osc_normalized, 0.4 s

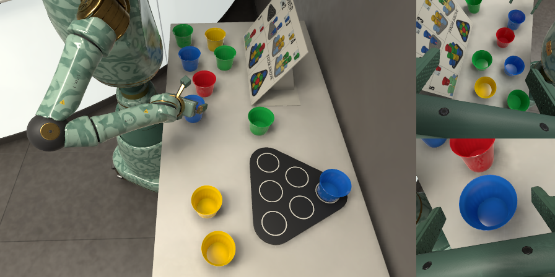R 236 -255 115, 34 67 -66, 89 -45 -1, 110. L 389 213 444, 4 -76 -65, -99 5 -11, 110. Base. Camera 249 -931 899, 4 55 -83, 100 -9 -1

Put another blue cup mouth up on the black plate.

[0.064, 0.140, -0.225, 0.000, 0.000, 0.000, -0.99, 0.000, 0.000, 0.000, 0.000, 0.000, 0.000, -1.00, 0.000, 0.000, 0.000]
